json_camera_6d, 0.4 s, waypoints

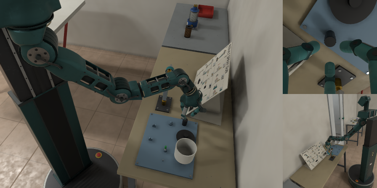R 229 99 1102, -3 71 71, -100 -8 4, 38, tips 0 -27 152, 23 14 153, -23 13 152. Base. Camera 1735, 2 -71 -70
{"arm": {"position": [0.229, 0.099, 1.102], "rotation": [-0.080, 0.703, -0.707, -0.996, -0.075, 0.038], "gripper": 0.038, "thumb": [0.000, -0.027, 0.152], "index": [0.023, 0.014, 0.153], "middle": [-0.023, 0.013, 0.152]}, "base": [0.000, 0.000, 0.000]}

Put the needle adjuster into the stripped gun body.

{"arm": {"position": [0.228, 0.138, 1.140], "rotation": [-0.085, 0.696, -0.713, -0.996, -0.074, 0.046], "gripper": 0.038, "thumb": [0.000, -0.027, 0.153], "index": [0.024, 0.014, 0.153], "middle": [-0.023, 0.014, 0.153]}, "base": [0.000, 0.000, 0.000]}
